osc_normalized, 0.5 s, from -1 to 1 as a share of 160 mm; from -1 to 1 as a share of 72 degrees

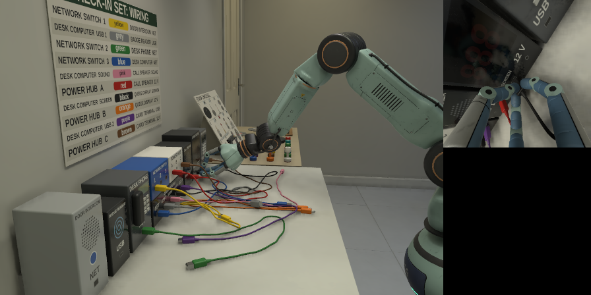R 640 -248 36, 88 -5 -48, -48 3 -88, 9, tips 0 -4 145, 15 6 146, -16 7 145. Base. Camera 354 903 381, 18 -96 -22, -98 -19 -1

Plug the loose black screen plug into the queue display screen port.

[0.010, -0.001, 0.003, 0.000, 0.000, 0.000, 1.00, 0.000, -0.010, 0.002, -0.006, -0.004, -0.006, 0.000, 0.000, -0.006, 0.000, 0.000, 0.000]
